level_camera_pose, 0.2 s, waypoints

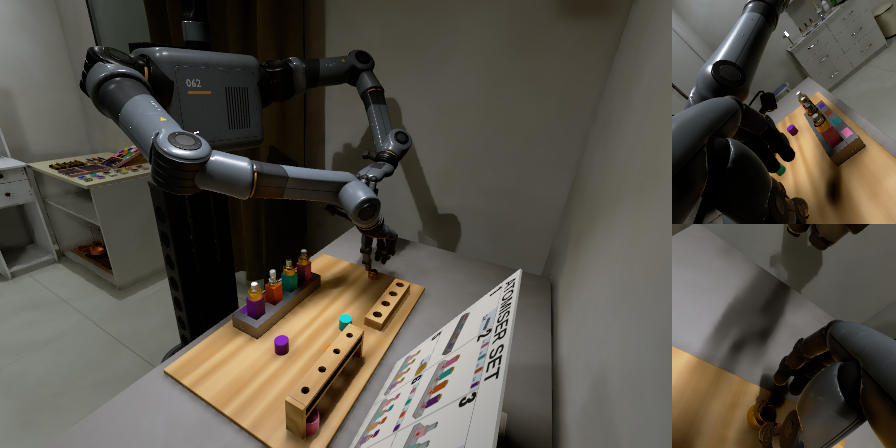R 117 434 749, 0 100 0, 67 0 74, 37, tips 16 20 123, 26 73 124, 6 74 124, -13 40 67. L 77 312 826, -18 94 -29, 52 34 79, 36, tips 17 -20 123, 26 -73 125, 6 -72 124, -13 -40 67. Camera 493, 1 40 91, 100 -4 0
R529608437500600500567500574037t500500500i500500500m500500500r500500500 L519578456482594471552534579036t500500500i500500500m500500500r500500500

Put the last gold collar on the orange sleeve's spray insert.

Rr500500499 L519578456482594472552534579035m500501500
